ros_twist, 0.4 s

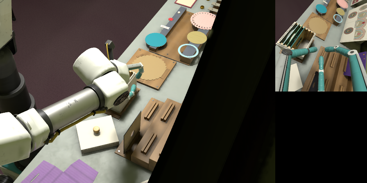R 439 105 188, 5 65 -76, 100 -9 -1, 25, tips 0 -19 199, 16 10 199, -16 10 200. Base. Camera 742 -569 978, -26 61 -75, 91 41 1

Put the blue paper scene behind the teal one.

twist: {linear: {x: 0.211, y: -0.109, z: 0.056}, angular: {x: 0.03, y: -0.02, z: 0.00}}
gripper: {position: 0.025}
thumb: {thumb_x: 0.000, thumb_y: 0.000, thumb_z: 0.000}
index: {index_x: 0.000, index_y: 0.000, index_z: 0.000}
middle: {middle_x: 0.000, middle_y: 0.000, middle_z: 0.000}
cmd_vel: {linear: {x: 0.000, y: 0.000}, angular: {z: 0.000}}
